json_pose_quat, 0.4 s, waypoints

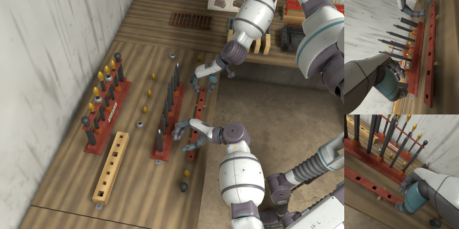R 423 -478 66, -1 0 -100, 94 -34 0, 32, tips 22 32 153, 33 84 155, 9 85 155. L 581 -171 92, 69 5 -72, -36 89 -28, 33, tips 21 -31 153, 33 -84 155, 9 -85 155. Camera 724 554 1172, -9 -63 -77, -99 15 0
{"right": {"position": [0.423, -0.478, 0.066], "rotation": [0.001, -0.817, -0.576, 0.003], "gripper": 0.032, "thumb": [0.022, 0.032, 0.153], "index": [0.033, 0.084, 0.155], "middle": [0.009, 0.085, 0.155]}, "left": {"position": [0.581, -0.171, 0.092], "rotation": [0.366, -0.228, 0.900, -0.065], "gripper": 0.033, "thumb": [0.021, -0.031, 0.153], "index": [0.033, -0.084, 0.155], "middle": [0.009, -0.085, 0.155]}}

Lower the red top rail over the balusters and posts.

{"right": {"gripper": 0.033, "thumb": [0.021, 0.032, 0.153], "middle": [0.009, 0.086, 0.155]}, "left": {"position": [0.556, -0.172, 0.081], "rotation": [0.197, -0.414, 0.888, -0.034], "thumb": [0.021, -0.032, 0.153]}}
